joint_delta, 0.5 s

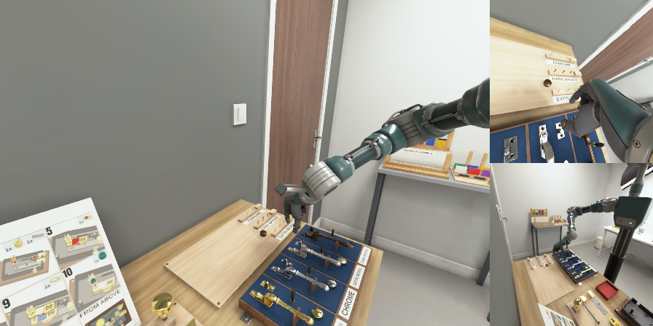R joints 48 64 -82 113 23 -79 110, 462 -310 80, 0 0 -100, 68 -74 0, 23, tips 16 20 125, 15 73 125, 6 44 74, -10 41 66, -21 39 60. Torso joints 876. Base. Camera 302 313 484, 45 -84 -30, -88 -48 1

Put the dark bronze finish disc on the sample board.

R544377525286547523450499t500500500i500500500m500500500l500500500 B500500500
